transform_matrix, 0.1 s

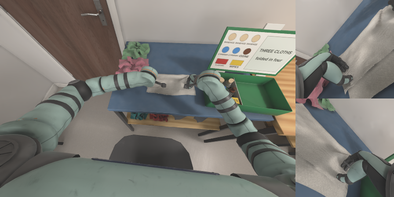R 512 -204 833, 2 0 -100, 100 -2 2, 20, tips 13 24 104, 18 56 105, 3 56 105. L 511 25 833, 2 0 -100, -100 2 -2, 19, tips 13 -24 104, 18 -55 106, 4 -56 105. Base. Head 6 54. Camera 133 7 1340, 46 6 -88, 10 -99 -1
right matrix: 0.023 1.000 0.018 0.512 1.000 -0.023 0.004 -0.204 0.005 0.018 -1.000 0.833; gripper: 0.020; thumb: 0.013 0.024 0.104; index: 0.018 0.056 0.105; middle: 0.003 0.056 0.105
left matrix: -0.021 -1.000 0.018 0.511 -1.000 0.020 -0.003 0.025 0.003 -0.018 -1.000 0.833; gripper: 0.019; thumb: 0.013 -0.024 0.104; index: 0.018 -0.055 0.106; middle: 0.004 -0.056 0.105
base: 0.000 0.000 0.000
head: 0.101 0.949

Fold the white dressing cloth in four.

right matrix: 0.023 1.000 0.018 0.508 1.000 -0.023 0.004 -0.203 0.004 0.017 -1.000 0.831; gripper: 0.021; thumb: 0.013 0.023 0.104; index: 0.018 0.057 0.105; middle: 0.003 0.057 0.105
left matrix: -0.021 -1.000 0.016 0.507 -1.000 0.021 -0.005 0.025 0.005 -0.017 -1.000 0.833; gripper: 0.020; thumb: 0.013 -0.023 0.104
